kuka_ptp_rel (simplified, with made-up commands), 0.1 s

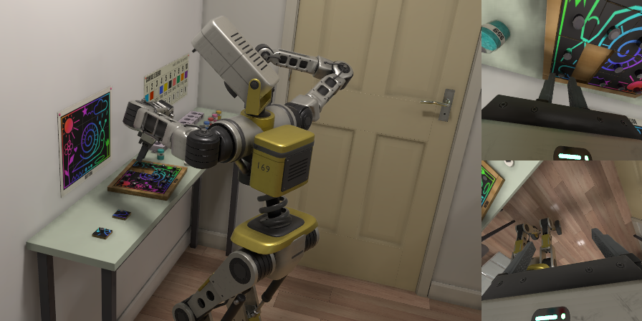R joints -4 107 34 130 -57 100 -131, 269 -300 257, 0 0 -100, 0 -100 0, 110. L joints 92 -1 -108 62 -102 77 98, 563 -2 49, 32 19 -93, -51 86 0, 26. Torso joints 353. Base. Camera -942 1292 904, 57 -72 -39, -76 -65 9

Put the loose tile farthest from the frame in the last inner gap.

L: PTP_REL {A1 1.33, A2 3.43, A3 0.42, A4 5.12, A5 0.11, A6 -0.39, A7 -1.59}
